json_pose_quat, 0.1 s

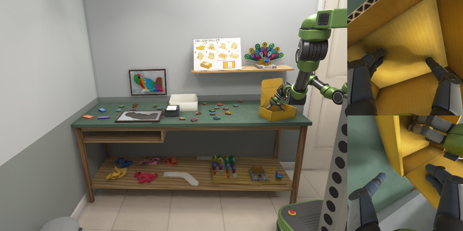R 655 -110 111, 28 60 -75, -14 80 59, 84, tips 0 -51 146, 12 50 147, -12 52 146. L 607 35 20, 1 -2 -100, 43 90 -1, 90, tips 0 54 146, 12 -50 148, -12 -56 147. Base. Camera -1052 1170 703, 93 -17 -33, -20 -98 -4
{"right": {"position": [0.655, -0.110, 0.111], "rotation": [0.156, -0.023, 0.935, 0.316], "gripper": 0.084, "thumb": [0.000, -0.051, 0.146], "index": [0.012, 0.050, 0.147], "middle": [-0.012, 0.052, 0.146]}, "left": {"position": [0.607, 0.035, 0.020], "rotation": [0.007, 0.223, 0.975, -0.008], "gripper": 0.090, "thumb": [0.000, 0.054, 0.146], "index": [0.012, -0.050, 0.148], "middle": [-0.012, -0.056, 0.147]}, "base": [0.000, 0.000, 0.000]}

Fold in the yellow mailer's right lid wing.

{"right": {"position": [0.650, -0.138, 0.109], "rotation": [0.130, 0.014, 0.940, 0.315], "middle": [-0.012, 0.050, 0.146]}, "left": {"position": [0.604, 0.036, 0.033], "rotation": [0.012, 0.221, 0.975, -0.004], "thumb": [0.000, 0.053, 0.146], "index": [0.012, -0.051, 0.147], "middle": [-0.012, -0.053, 0.147]}}
